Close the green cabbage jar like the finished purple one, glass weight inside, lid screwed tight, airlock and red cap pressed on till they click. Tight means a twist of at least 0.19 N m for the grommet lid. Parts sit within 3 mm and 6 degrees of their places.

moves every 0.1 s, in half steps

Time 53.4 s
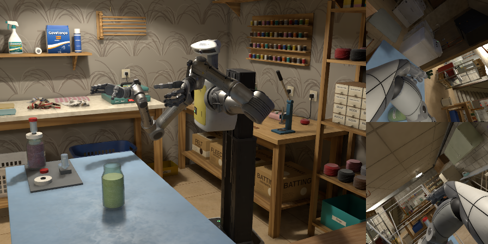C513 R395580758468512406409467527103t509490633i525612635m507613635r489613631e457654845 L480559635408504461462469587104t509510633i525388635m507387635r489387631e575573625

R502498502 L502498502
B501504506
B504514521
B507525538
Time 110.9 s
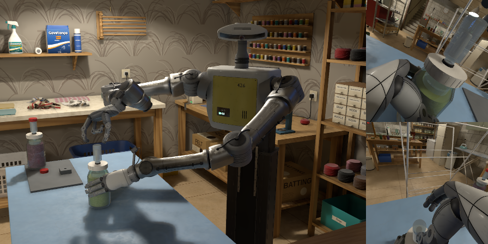C513 R416600608489589455403500523055t513515634i525587636m507587636r489543571e419574706 L418646604432550554563500578078t511498634i525405635m506402636r489402631e551603585

R437488574500524500500e496480560 Lt498475499m500507500
R430498585502528500500e497478566 Lt498476499m500507499
R432500583502528500500 Lt498476499
R430502581502530500500 Lt497476499
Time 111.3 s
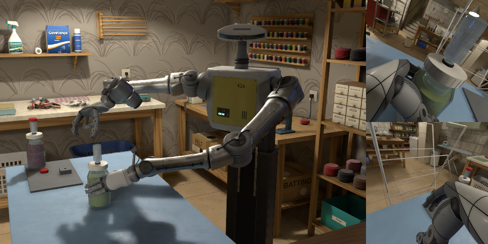C513 R400600625481589459409500542055t513515634i525587636m507587636r489543571e418569720 L418646604432550554562500578078t511497634i525405635m507402635r489402631e551603585

R428506581500532500500 Lt497477499i500510500m500506500
R426516579500532500500 Lt497477499
R425524572502534500500e505496533 Lt497477499r500504500
R426534566502536500500e503500519 Lt497477499
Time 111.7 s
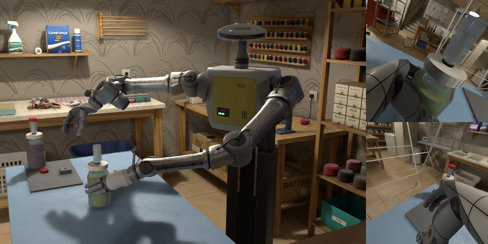C513 R385603640473589463420501560055t513515634i525587636m507587636r489544571e420566731 L418647604432550554562500578078t511497634i525405635m507402636r489402631e551603585

R427544562502538500500 Lt497477499
R428552557502540502500 Lt497477499
R428558551502540502500 Lt498478499
R429564545500540500500 Lt498478499
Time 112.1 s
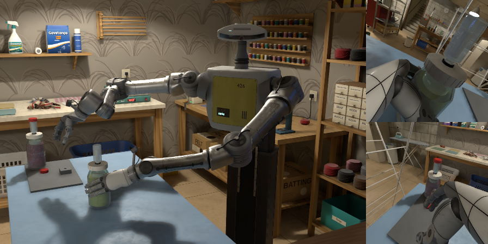C513 R366616654464590474443500582055t513515634i525587636m507587636r489544571e420570732 L418647604432550554562500578078t511497634i525405635m507402636r489402631e551603585

R432570539500540500500e499542464 Lt498478499
R435574535502540502500e500546454 Lt498478499i499509500
R437574534502538502500e501548448 Lt498479499m499505499
R440574538502538502500e503546446 Lt498480499i499508500
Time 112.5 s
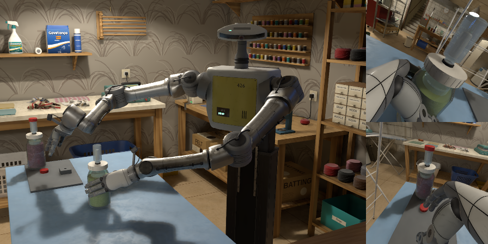C513 R351632662458590486469500595055t513515634i525587636m507587636r489544571e420579724 L417647604432550554562500578078t511498634i525405635m507402635r489402631e551603585

R443574545500540502500 Lt497481500
R446572551500540502500 Lt497483500i500506500m500504500
R454568558500536500500 Lt497484500
R464560568502532500500 Lt497485500i500505500
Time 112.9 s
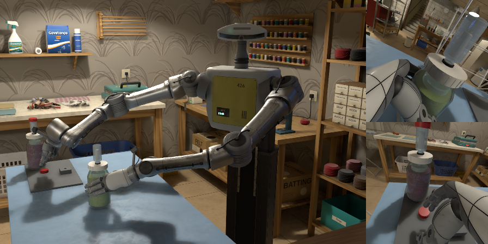C513 R339648675457590498497501600055t513515634i525587636m507587636r489543571e422588714 L417647604432550554562500578078t511498633i525405635m507402635r489402631e551603585

R476550571502528502500 Lt497485500r500503501
R490532559500520502500 Lt497485500m500503500
R500516540500512502500 Lt497485500
R503504521 Lt497485500r500502500
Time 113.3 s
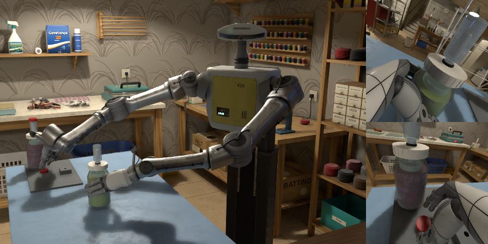C513 R337655686456590504510500600055t513515634i525587636m507587636r489544571e423592713 L417647604432550554562500578079t511498633i525404635m507402635r489402632e552603585

R503500506 Lt497485500
Lt497485500
Lt498485500
Lt498485500
Lt498485500
R504496499 Lt498485500
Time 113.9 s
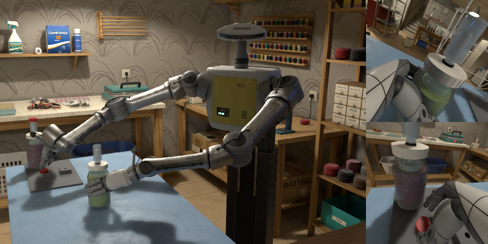C513 R336655686456590504510500600055t513515634i525587636m507587636r489544571e423592713 L417647604432550554562500578079t511498633i525404635m507402635r489402632e551603585

Lt498485500i499505500
Lt498485500
Lt498485500
Lt498485500
Lt498486500
Rt500499501i500502501m500498499 Lt498486500
Rt499493501i498509501m499483491 Lt498485500
Rt497484501i494518500m498466472 Lt498485500
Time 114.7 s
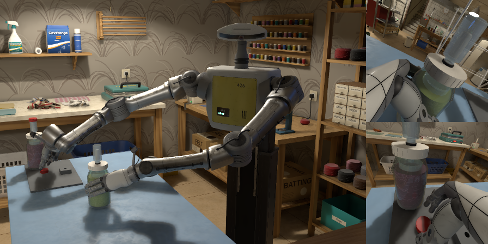C513 R336655686456590504510500600057t512510635i524593637m507575629r489544571e423592713 L417647604432550554562500578079t511498633i525404635m507402635r489402632e551603585

Rt497479499i494518499m499468458 Lt498485500
Rt497483498i496514498m499480459 Lt498485500
Ri496509498m501493474 Lt498485500
Ri496504499m501499490 Lt498485500
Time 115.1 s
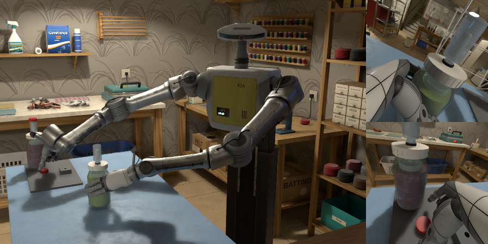C513 R336655686456590504510500600073t509490633i519612635m506547583r489544571e423592713 L417647604432550554562500578079t511498633i525404635m507402635r489402632e551603585

Rm500500496 Lt498485500
Rt500502501i498496501 Lt498485500
R504506501t501506501i500493501 Lt498486500
R504518501500502500500t501509501i500490501 Lt498486500
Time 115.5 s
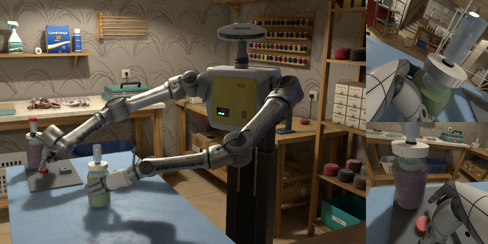C513 R336656686456590504510500600067t509493634i516606636m506547580r489544571e423592713 L417647604432550554562500578079t511498633i525404635m507402635r489402632e551603585

R504524501t502509500i500490500 Lt498486500
R504522501i500490500 Lt498486500
R504514503i500490500 Lt498486500
Rt501503499i500490500 Lt498486500i500505500
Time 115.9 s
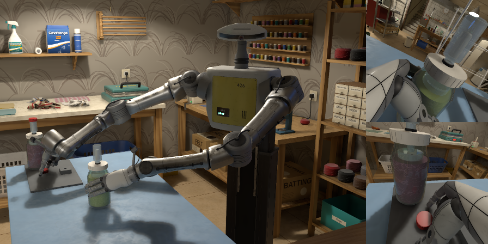C513 R336660686456590504510500599052t511501634i516592636m506547580r489544571e424595710 L417647604432550554562500578079t511498633i525404635m507402635r489402632e551603585

Rt501506500i500490500 Lt498486500
Rt502509500i500490500 Lt498486500
Rt502511500i500489500 Lt498486501m499503500
Rt502511500i500489500 Lt498486501
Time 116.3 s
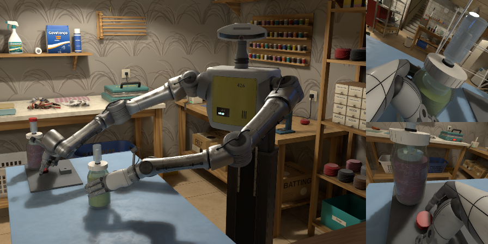C513 R336660686456590504510500599035t512512634i517579636m506547580r489544571e424595710 L417647604432550554562500578079t511498634i525404635m507402635r489402632e551603585

Rt502510500i500494499 Lt498485500
Rt502509500i500494499 Lt498481500i500507501m500505500
Rt501508500 Lt499474499i499511500m500507499r500504500
Rt501509500i499497500 Lt499475499
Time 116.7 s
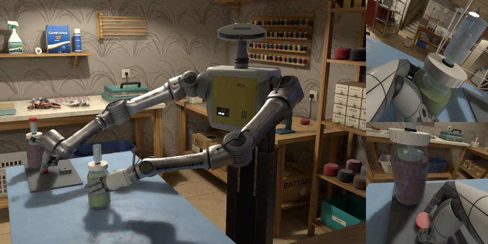C513 R336660686456590504510500599022t514522634i517574635m506547580r489543571e424595710 L418647604432550554562500578078t511497634i525405635m507402635r489402632e551603585

Rt499500500i500499500 Lt499474499
Rt500509498i501488497m500500498r500500498 Lt499475499
Rt501518495i503477493m500500496r500500497 Lt499477499i499510500
Rt502525493i504475491r500500497 Lt499478499i499509500m500506500
